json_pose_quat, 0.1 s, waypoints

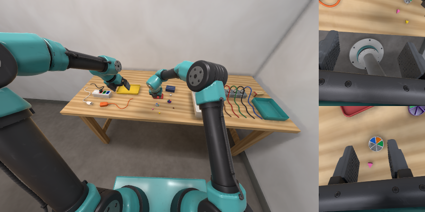R 706 44 111, 39 -8 -92, -19 -98 0, 47. L 598 269 271, 32 -24 -92, -10 -97 22, 94. Camera 49 3 700, 68 2 -74, 3 -100 0
{"right": {"position": [0.706, 0.044, 0.111], "rotation": [0.020, 0.975, -0.091, 0.201], "gripper": 0.047}, "left": {"position": [0.598, 0.269, 0.271], "rotation": [0.116, 0.979, -0.032, 0.167], "gripper": 0.094}}

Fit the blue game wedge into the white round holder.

{"right": {"position": [0.701, 0.045, 0.123], "rotation": [0.024, 0.973, -0.091, 0.210], "gripper": 0.078}}
